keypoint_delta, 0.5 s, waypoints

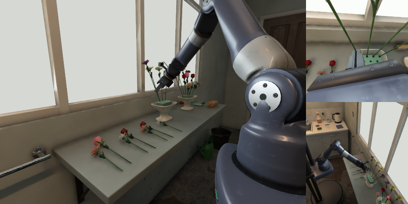R 25 115 909, -51 69 52, 45 -30 84, 3. Base. Camera 324, 0 21 98, 100 0 0

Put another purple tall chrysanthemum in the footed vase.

R486508510497500496501498503 B500500500
